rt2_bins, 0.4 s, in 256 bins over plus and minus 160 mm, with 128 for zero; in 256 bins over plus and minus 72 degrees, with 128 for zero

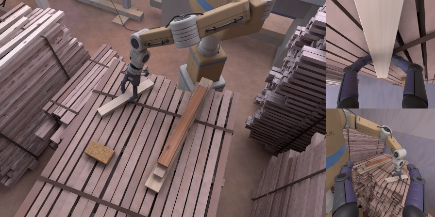R 270 -75 1342, 8 99 -7, 98 -7 18, 126, tips 0 -74 146, 0 74 147. L 552 233 1021, 41 15 -90, -34 94 0, 39, tips 0 31 146, 0 -25 146. Camera 568 850 1874, -16 -49 -85, -95 31 0

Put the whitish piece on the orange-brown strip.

0 128 128 128 128 128 128 0 128 128 128 128 128 128 127 129 149 128 128 129 208 128 118 123 128 138 120
